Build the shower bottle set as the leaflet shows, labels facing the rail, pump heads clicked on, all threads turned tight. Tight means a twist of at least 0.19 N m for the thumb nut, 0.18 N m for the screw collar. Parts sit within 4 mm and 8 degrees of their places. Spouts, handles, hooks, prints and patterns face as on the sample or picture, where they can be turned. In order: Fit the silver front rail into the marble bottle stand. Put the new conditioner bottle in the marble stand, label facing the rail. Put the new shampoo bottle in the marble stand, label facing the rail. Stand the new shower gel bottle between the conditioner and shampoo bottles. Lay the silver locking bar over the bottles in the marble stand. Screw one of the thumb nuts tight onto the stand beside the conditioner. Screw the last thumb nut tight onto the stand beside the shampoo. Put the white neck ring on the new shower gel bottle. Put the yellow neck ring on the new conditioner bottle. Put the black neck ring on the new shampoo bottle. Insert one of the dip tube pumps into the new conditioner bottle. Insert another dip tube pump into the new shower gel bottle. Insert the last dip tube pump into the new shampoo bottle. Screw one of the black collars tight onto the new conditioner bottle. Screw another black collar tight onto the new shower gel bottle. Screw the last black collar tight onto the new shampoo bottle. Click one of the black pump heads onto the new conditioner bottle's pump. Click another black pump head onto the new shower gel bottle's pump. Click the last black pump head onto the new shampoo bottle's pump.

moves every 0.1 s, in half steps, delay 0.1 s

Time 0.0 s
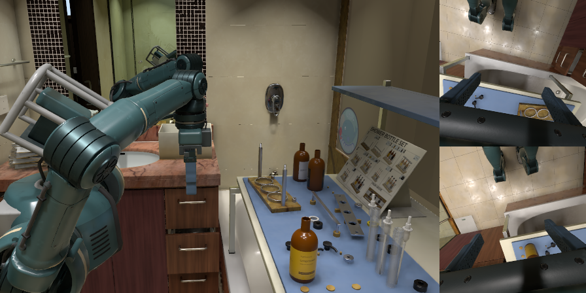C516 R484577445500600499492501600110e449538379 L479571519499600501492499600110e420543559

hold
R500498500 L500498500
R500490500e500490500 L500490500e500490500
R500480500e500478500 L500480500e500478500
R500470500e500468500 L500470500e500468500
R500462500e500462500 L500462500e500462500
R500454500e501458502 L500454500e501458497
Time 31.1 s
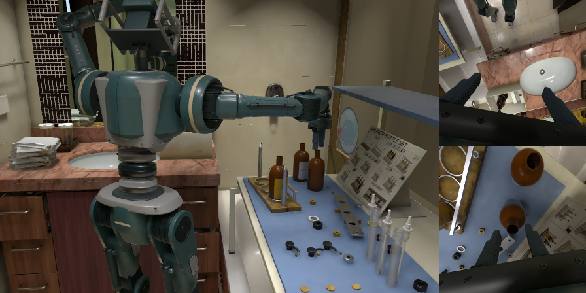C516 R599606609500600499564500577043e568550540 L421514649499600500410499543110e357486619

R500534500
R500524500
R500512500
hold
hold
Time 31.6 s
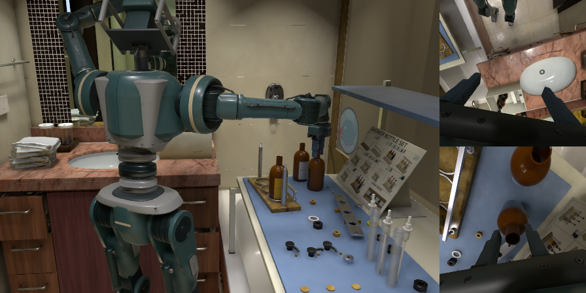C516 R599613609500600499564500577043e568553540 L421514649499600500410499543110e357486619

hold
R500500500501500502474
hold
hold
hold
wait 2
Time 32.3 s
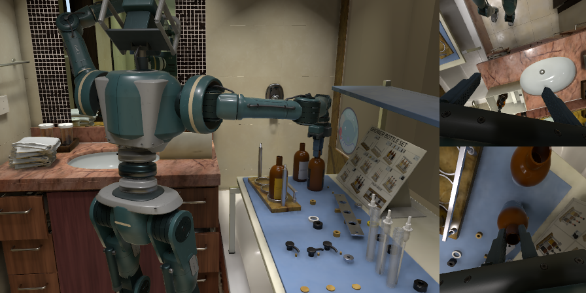C516 R599613609500600500564500577022e568553540 L421514649499600500410499543110e357486619

R498492501500502500500
R496480500499508498494
R483464501499520498500
R462448504500534500500
R443438505501544502500
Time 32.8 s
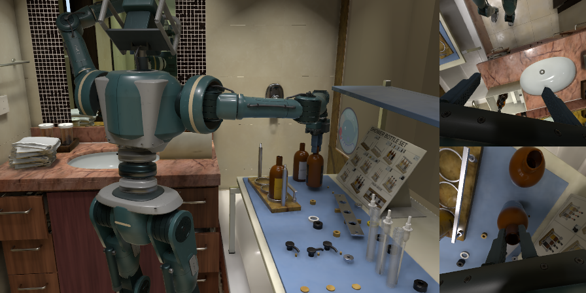C516 R596607609501600500572500569022e568551539 L421514649499600500410499543110e357486619

R425438504500548500500
R413444503500550500500
R409454503500550500500
R406466502499550503500
R406476502499550503500
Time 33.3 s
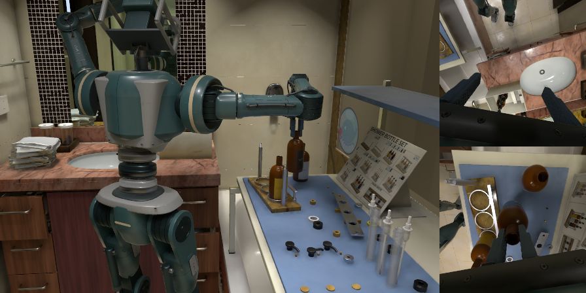C516 R574592611501600500596499530022e569547535 L421514649499600500410499543110e357486619

R408488501500550500500e501494511
R410498502500550500500e500494513
R421508501499546503500e499500518
R437518503499538503500e499506516
R458528504500528500500e498508514
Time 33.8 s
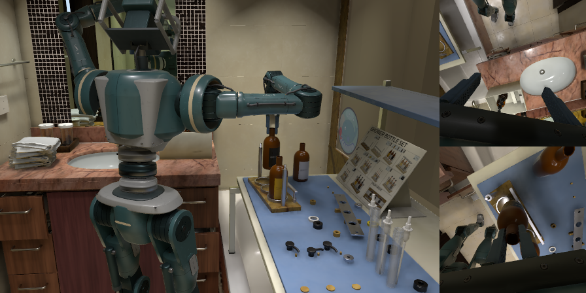C516 R550591612500600499599500485022e569546538 L421514649499600500410499543110e357486619

R477536506500518500500e499510507
R490542507500510500500
R497540503
R501530502500502500500
hold
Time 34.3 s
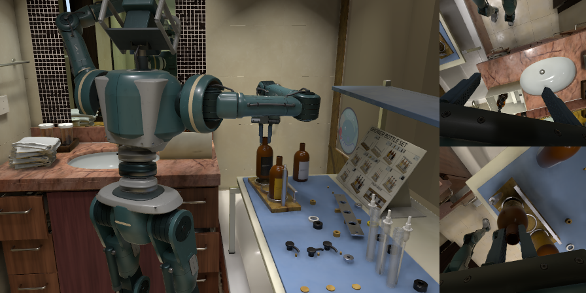C516 R545601613500600499596500473022e568549541 L421514649499600500410499543110e357486619

R502502499
hold
hold
R500506500500504500500
R500514500501508502500
R500522500
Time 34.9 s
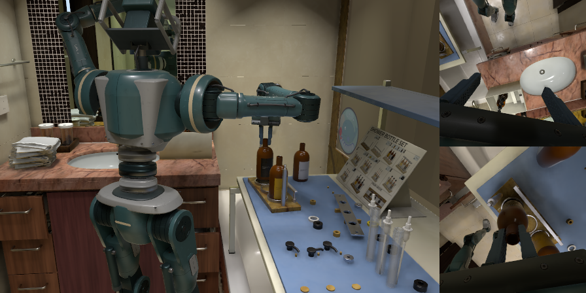C516 R546603613500600499596500471022e568550541 L421514649499600500410499543110e357486619

R500524500
R500522500
R500514500
R500506500
R500502500
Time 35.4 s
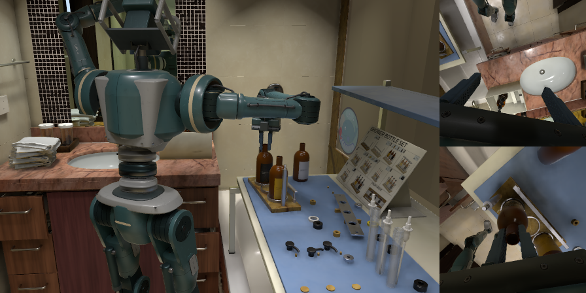C516 R546608613499600500595501469022e568552540 L421514649499600500410499543110e357486619

hold
hold
R500500500500500500521
hold
hold
hold
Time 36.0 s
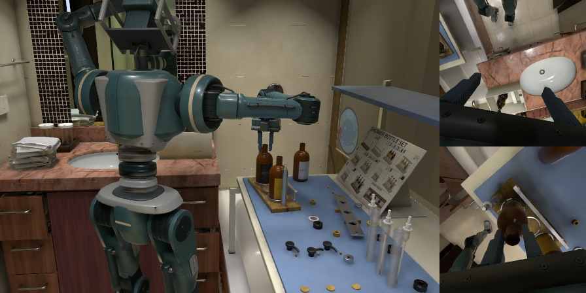C516 R546608613499600500595501469036e568552540 L421514649499600500410499543110e357486619

hold
hold
R500492500
R500476500
R503462501
R508460503
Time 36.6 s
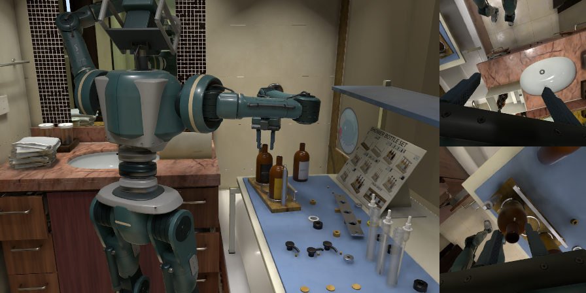C516 R546606613499600500595501469043e568551540 L421514649499600500410499543110e357486619

R519464509
R532470516500498500500
R550478527500496500500
R568484537500496500500
R579490543502496499500
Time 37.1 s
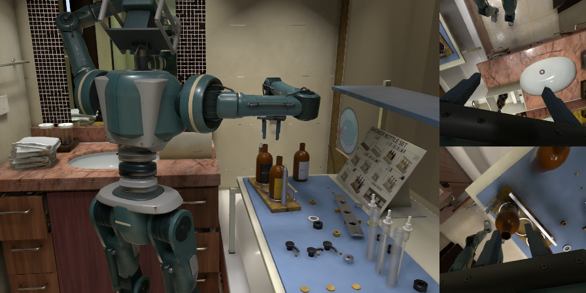C516 R553597616499600500596501470043e568549542 L421514649499600500410499543110e357486619

R583500545501496497500
R584508547499496498500
R584516547
R578520545
R569522539502498499500
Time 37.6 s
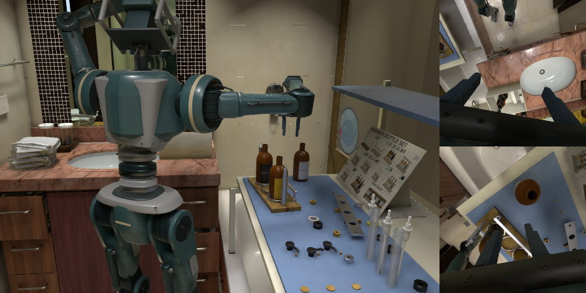C516 R576597628500600499596500474043e566549554 L421514649499600500410499543110e357486619

R552522527
R534522517
R518518511
hold
hold
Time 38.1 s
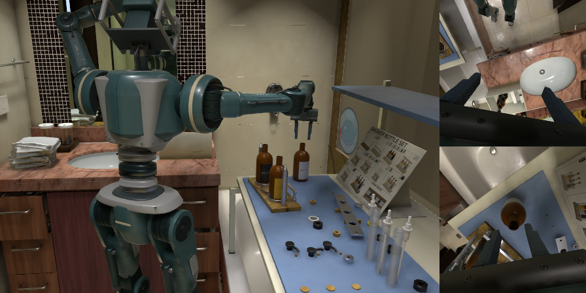C516 R589603635500600500597500474043e562550564 L421514649499600500410499543110e357486619

hold
R502510499
R503520501
R503526501
R500528500
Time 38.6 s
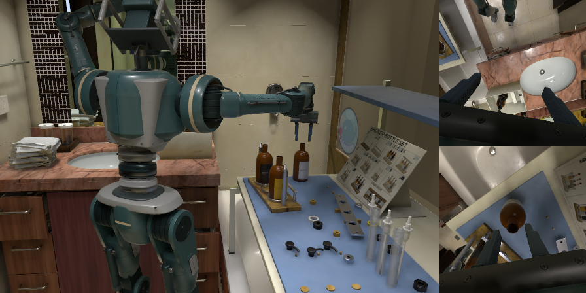C516 R589605635500600500597500474043e562551564 L421514649499600500410499543110e357486619

R499528498
R500526500
R500522500
R500516500
hold
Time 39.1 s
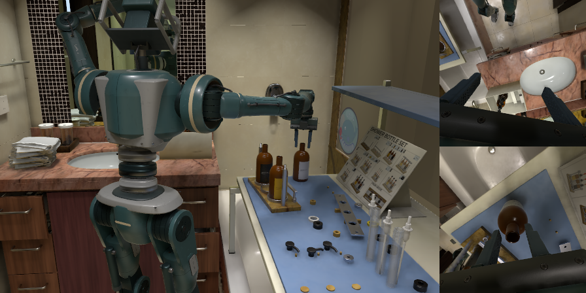C516 R589612635500600500597500474043e561554564 L421514649499600500410499543110e357486619

hold
hold
hold
R500500500499500498474
hold
R500500500500500500500
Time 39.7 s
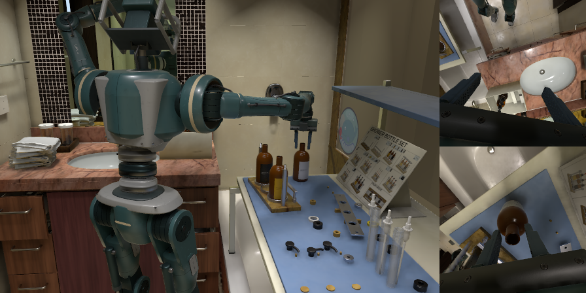C516 R589613635501600500597499474038e561554564 L421514649499600500410499543110e357486619

hold
hold
hold
R500498500
R500488500500500500494
R500474496
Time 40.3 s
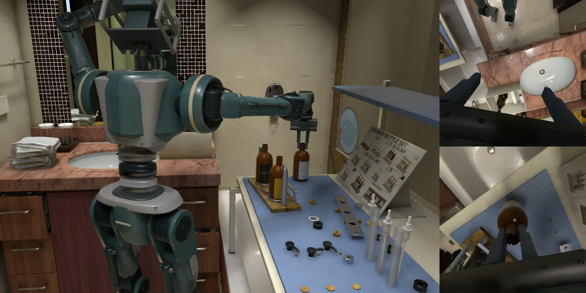C516 R589613635500600500597499474022e561554564 L421514649499600500410499543110e357486619

R498462481500502500500
R495454465500504500500
R489450443500504500500e529476434
R483448426501504502500e530476418
R473454418499504503500
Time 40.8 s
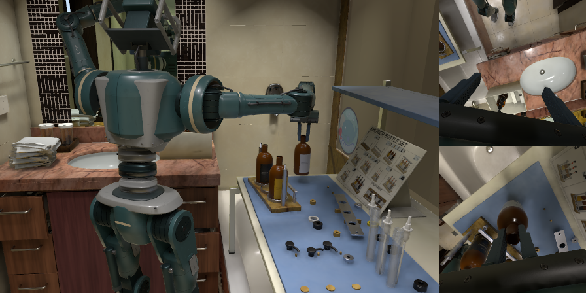C516 R587601625501600500596499472022e565550555 L421514649499600500410499543110e357486619

R463462416498506501500
R451468419
R442472423499504503500
R431476431499504503500
R422482441500504500500
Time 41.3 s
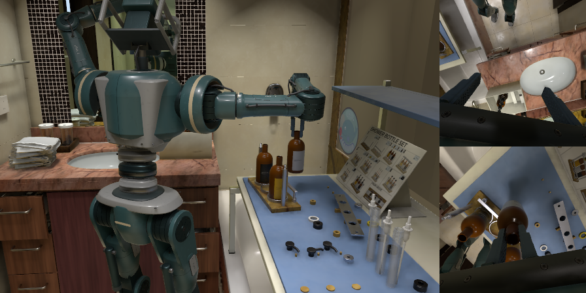C516 R574591603501600500595500468022e569547530 L421514649499600500410499543110e357486619

R422490455
R425500466498502501500
R437512478
R450524488
R465538492
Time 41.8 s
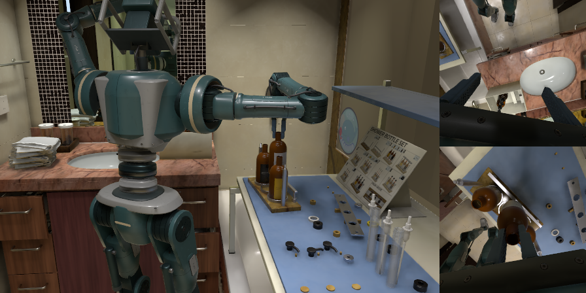C516 R555591594501600500594499466022e568547520 L421514649499600500410499543110e357486619

R476548496
R488544499
R496534500
R498518501
R500506500
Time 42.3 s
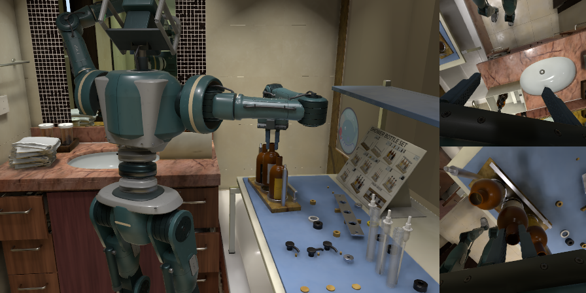C516 R550602593500600500594500466022e568549520 L421514649499600500410499543110e357486619

hold
hold
R500506500500506500500
R499514498499510503500
R499522498
R499524498500502500500
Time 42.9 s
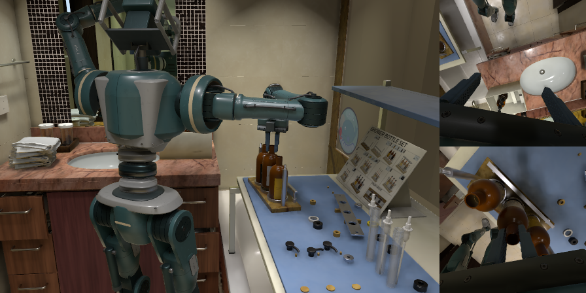C516 R550604593499600500592500462022e568549519 L421514649499600500410499543110e357486619

R500520500
R500514500
R500508500
hold
hold
R500502500500500500534
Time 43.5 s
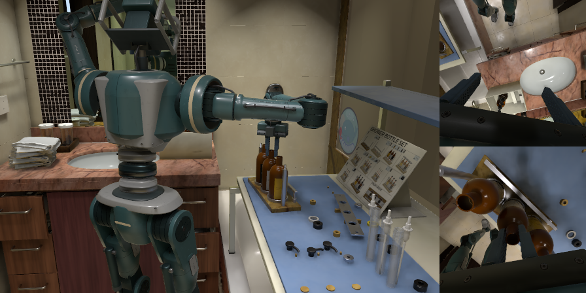C516 R550608593500600500592500461022e568550519 L421514649499600500410499543110e357486619

hold
hold
hold
hold
hold
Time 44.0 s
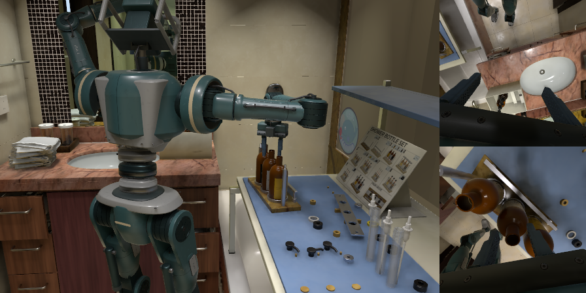C516 R550608593500600500592500461054e568550519 L421514649499600500410499543110e357486619

hold
hold
R500488500
R500468500
R504454498
R510450493
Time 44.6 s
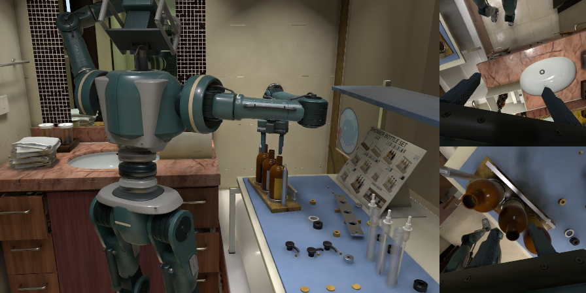C516 R550604593500600500592500461056e568550519 L421514649499600500410499543110e357486619

R519458484
R529474478498498501500
R543492469
R559510455500496500500
R570528448
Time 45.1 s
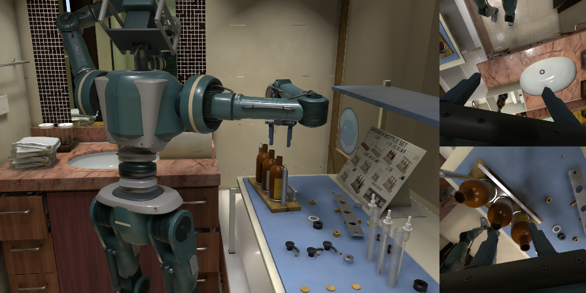C516 R558597587500600499593500463056e567548513 L421514649499600500410499543110e357486619

R576542445500496500500
R579550446500494500500
R580552450500492500500
R580554450500492500500
R578554450500490500500
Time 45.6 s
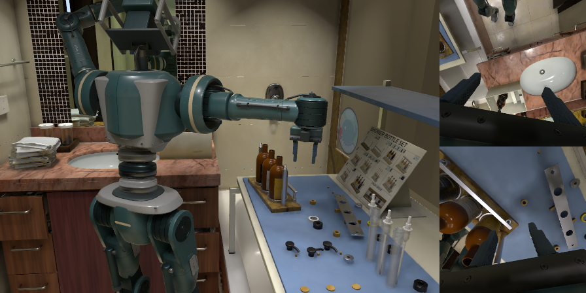C516 R579609571499600499595501468056e562546499 L421514649499600500410500543110e357486619

R578556450501488497500
R577554451501486497500e498504492
R575556448500486500500e500508500
R570558448500486500500
R564558448500486500500
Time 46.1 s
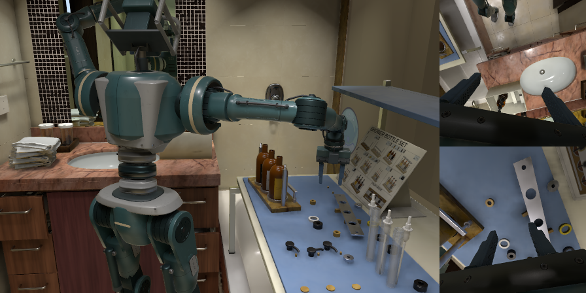C516 R600625556499600500598501479056e561547496 L421514649499600500410500543110e357487619

R555556452502488499500
R540550462501490497500
R524538476499494498500
R512522488500496500500
R505510496
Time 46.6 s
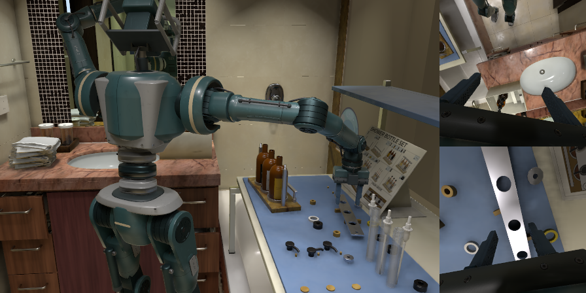C516 R611638546499600500599501488056e562549499 L421514649499600500410499543110e357487619

hold
R500500500
hold
R500508500
R500520500
R500528500
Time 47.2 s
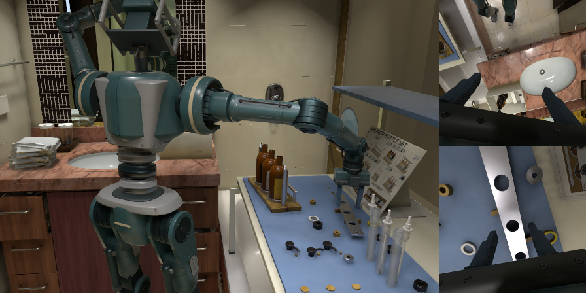C516 R612640545499600500599501489056e562549500 L421514649499600500410499543110e357487619

R500530500
R500524500
R499518498
R500512500
hold
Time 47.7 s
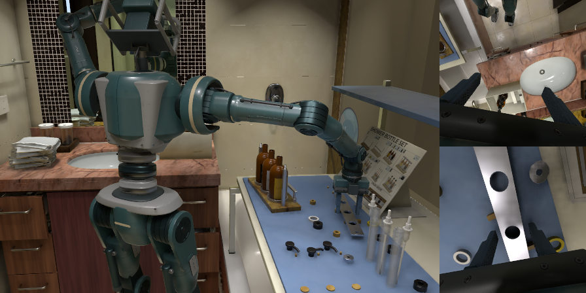C516 R611647545499600500599501489056e563551503 L421514649499600500410499543110e357487619

R500500500
hold
hold
R500500500499500498477
hold
hold
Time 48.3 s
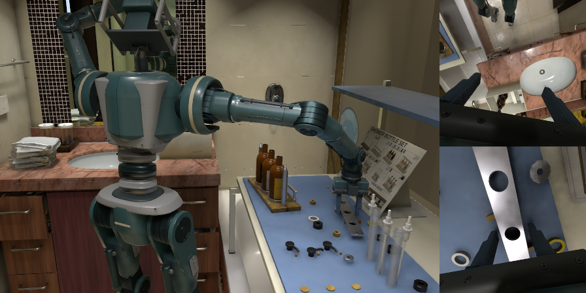C516 R611647545500600500599500489049e564551503 L421514649499600500410499543110e357487619

hold
hold
hold
R498490501501500502492
R498472501
R497448503500500500500
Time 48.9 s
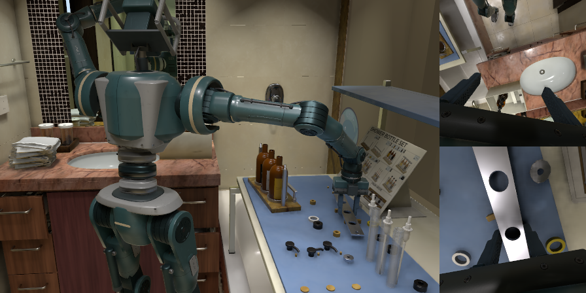C516 R611646545499600500599501489039e563551503 L421514649499600500410499543110e357487619

R492428506499498498500
R481422516500496500500
R467422524500496500500
R454428534500496500500
R445434543500494500500
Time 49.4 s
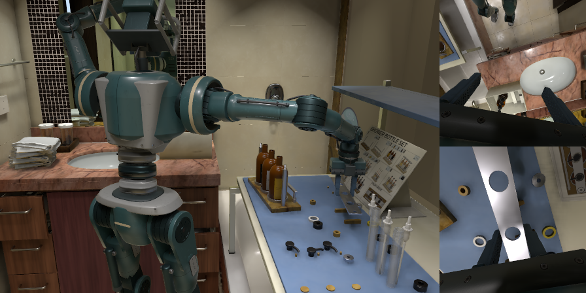C516 R607628549500600500600500491039e560546496 L421514649499600500410499543110e357487619

R439438548501492502500
R437440549499492503500
R435440550500492500500
R433442551500490500500
R430446550501490502500
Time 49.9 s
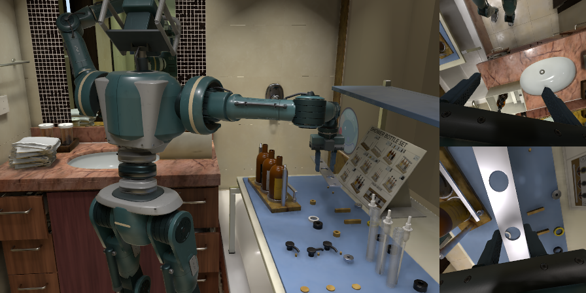C516 R591611562500600500600500498039e559545494 L421514649499600500410499543110e357487619

R429452551501490502500
R428460553500488500500
R422470556500488500500
R419480557500488500500
R419490557500488500500
